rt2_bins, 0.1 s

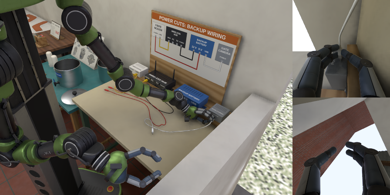R 529 -206 324, 93 35 -7, -27 81 53, 22, tips 0 -20 146, 12 19 147, -12 19 147. L 725 361 55, 93 -36 10, 14 9 -99, 2, tips 0 7 144, 12 -13 146, -12 -11 148. Base. Camera 593 -574 865, -20 77 -61, 96 27 2

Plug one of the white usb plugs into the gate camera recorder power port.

0 128 128 128 128 128 128 210 128 128 128 128 128 128 128 128 128 129 129 128 128 128 128 255 128 128 128 128 128 128 128 128 128 128 128 128
